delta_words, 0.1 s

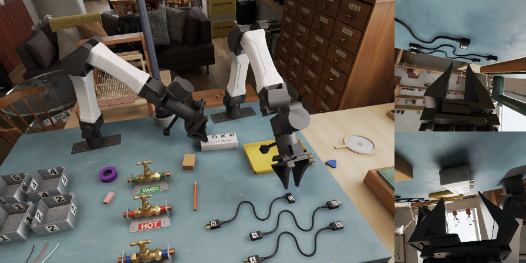R -22 590 703, 76 65 2, -4 2 100, 75. L 225 588 450, 17 69 -71, 97 0 23, 31. Camera 1432, -5 63 77, 100 8 0

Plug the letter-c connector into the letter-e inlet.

R right 4 down 21 near 3 tipaway 1 tipleft 1 L right 4 down 20 near 2 tipaway 2 cw 1
